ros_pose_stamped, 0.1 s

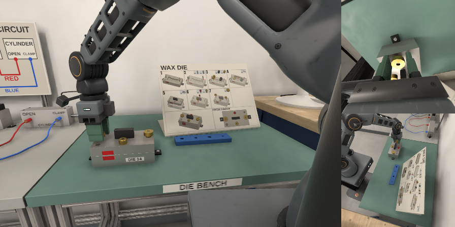R 357 432 79, 0 0 -100, 100 0 0, 36. Base. Camera -90 234 276, 95 -2 -30, -2 -100 -1
pose: {position: {x: 0.3567, y: 0.4322, z: 0.0785}, orientation: {x: 0.708, y: 0.706, z: -0.001, w: 0.002}}
gripper: {position: 0.0360}
base: {forward: 0.0000, left: 0.0000, turn_left: 0.000}

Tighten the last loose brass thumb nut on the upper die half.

pose: {position: {x: 0.3562, y: 0.4321, z: 0.0784}, orientation: {x: 0.525, y: 0.851, z: -0.001, w: 0.002}}
base: {forward: 0.0001, left: 0.0000, turn_left: 0.000}
